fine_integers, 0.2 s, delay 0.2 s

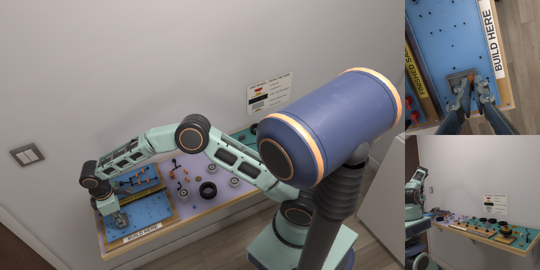R 521 380 58, -1 -1 -100, -94 35 0, 8. Base. Camera -161 460 1005, 57 -43 -70, -68 -72 -11
52142,38046,5757,17871,-25729,39,758,0,0,0

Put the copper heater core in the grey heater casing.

52148,38046,5699,17865,-25715,17,1779,-3,0,0
